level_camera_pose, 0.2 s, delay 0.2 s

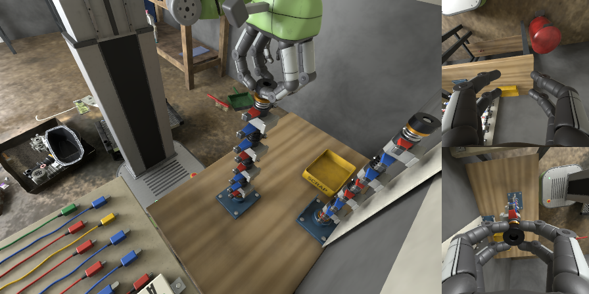R 83 187 295, 0 100 0, -59 1 81, 13, tips 19 -16 129, 18 13 131, -18 11 131, -18 -15 132. L 227 346 771, 22 89 -39, 86 0 51, 50, tips 19 33 147, 18 -33 147, -18 -33 147, -18 33 147. Base. Camera 1285, 4 75 66, 100 -5 0
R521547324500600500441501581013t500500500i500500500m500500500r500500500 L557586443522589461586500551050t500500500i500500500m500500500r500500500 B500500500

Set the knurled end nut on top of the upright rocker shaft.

R521547324500600499528501596000t500504497i500490494m500492496r500512494
